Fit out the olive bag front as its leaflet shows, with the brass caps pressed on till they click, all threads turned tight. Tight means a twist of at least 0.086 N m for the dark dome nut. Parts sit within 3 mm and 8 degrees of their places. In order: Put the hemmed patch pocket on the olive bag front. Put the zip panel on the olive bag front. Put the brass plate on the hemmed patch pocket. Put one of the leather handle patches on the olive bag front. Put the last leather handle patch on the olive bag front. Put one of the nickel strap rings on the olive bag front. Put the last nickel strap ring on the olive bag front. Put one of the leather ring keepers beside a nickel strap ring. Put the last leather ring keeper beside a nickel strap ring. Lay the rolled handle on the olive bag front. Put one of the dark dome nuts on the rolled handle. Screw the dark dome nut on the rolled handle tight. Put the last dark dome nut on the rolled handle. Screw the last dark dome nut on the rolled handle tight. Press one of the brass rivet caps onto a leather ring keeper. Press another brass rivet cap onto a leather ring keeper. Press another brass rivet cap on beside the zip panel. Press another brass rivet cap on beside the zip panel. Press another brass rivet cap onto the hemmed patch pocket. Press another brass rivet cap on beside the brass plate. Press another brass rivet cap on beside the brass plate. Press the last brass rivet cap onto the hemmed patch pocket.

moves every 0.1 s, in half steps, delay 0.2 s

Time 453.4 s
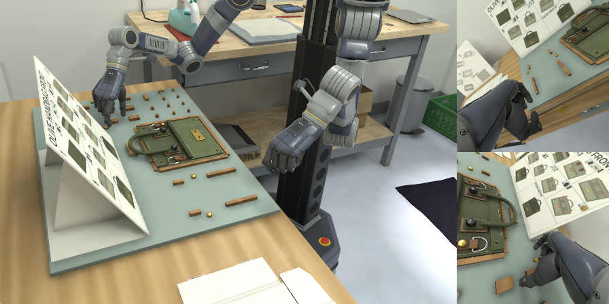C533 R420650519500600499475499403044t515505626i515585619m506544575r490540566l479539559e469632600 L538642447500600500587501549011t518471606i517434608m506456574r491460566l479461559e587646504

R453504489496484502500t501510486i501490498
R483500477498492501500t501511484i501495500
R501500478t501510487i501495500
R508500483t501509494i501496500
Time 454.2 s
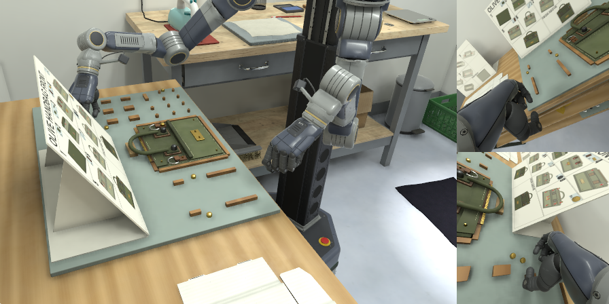C533 R405652514500600497490497401017t517523607i517567608m506544575r490540566l479539559e458622594 L538642447500600500587501549011t518471606i517434608m506456574r491460566l479461559e587646504

Rm500500501r500500501l500500501
R503500501i499501501r500500501
R505504502t501505498i501495498m500500499r500501498l500500499
R510506502t500502500i500501500m500500501r500500499l501500500
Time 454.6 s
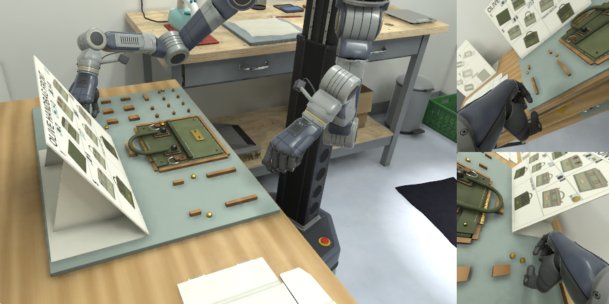C533 R405652514500600497490497401013t517526606i518565608m506543574r490540566l479539560e458622594 L538642447500600500587500549011t518471606i517434608m506456574r491460566l479461559e587646504

R512512501499500503500m500500501
R513516500t500499501m500500501r500500501l500500501e509508509
R512516501
R508516503
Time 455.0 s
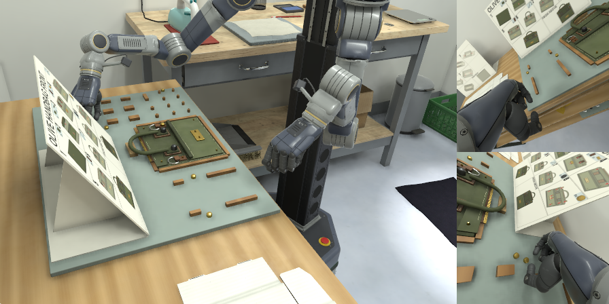C533 R407655514499600497490496401011t517528606i518565607m506543575r490540565l479539560e459623595 L538642447500600500587501549011t518471606i517434608m506456574r491460566l479461559e587646504

R503514503
R501510502
hold
R502500499
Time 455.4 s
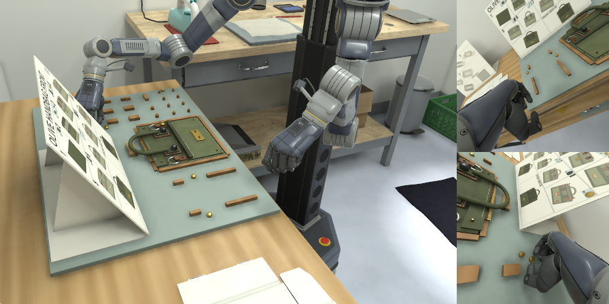C533 R408658515499600496490496401012t517528606i518566608m506543575r490540566l478539560e461625596 L538642447500600500587500549011t518471606i517434608m506456574r491460566l479461559e587646504

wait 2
Rt500504500i500496500
Rt500505500i500495500
hold
Ri500495500
Ri500495500
